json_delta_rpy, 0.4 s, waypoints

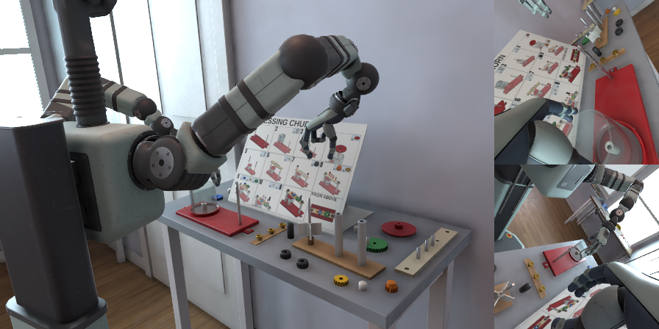R 394 -374 220, 1 1 -100, -4 100 1, 38, tips 13 13 104, 20 61 106, 5 65 105, -8 34 56. L 392 1 102, 2 -3 -100, -42 91 -3, 81, tips 13 10 103, 20 -89 104, 5 -89 105, -8 -35 48. Base. Camera -477 -715 469, 81 51 -27, 52 -85 -7

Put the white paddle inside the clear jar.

{"right": {"position": {"x": -23.2, "y": 4.7, "z": -17.1}, "rotation": {"roll": 0.5, "pitch": 0.5, "yaw": 11.3}, "grip": 0.28, "thumb": {"thumb_x": 0.0, "thumb_y": 7.6, "thumb_z": 0.1}, "index": {"index_x": 0.0, "index_y": -5.7, "index_z": 0.0}, "middle": {"middle_x": 0.0, "middle_y": -8.6, "middle_z": 0.1}, "ring": {"ring_x": 0.0, "ring_y": 0.0, "ring_z": -0.1}}, "left": {"position": {"x": 3.6, "y": 51.1, "z": 47.1}, "rotation": {"roll": 0.2, "pitch": 0.3, "yaw": -2.3}, "thumb": {"thumb_x": 0.1, "thumb_y": 0.2, "thumb_z": 0.1}, "index": {"index_x": 0.0, "index_y": -1.1, "index_z": 0.1}, "middle": {"middle_x": 0.0, "middle_y": -0.5, "middle_z": -0.1}, "ring": {"ring_x": 0.0, "ring_y": 1.5, "ring_z": 5.6}}, "base": {"forward": -0.1, "left": -0.1, "turn_left": 0.0}}
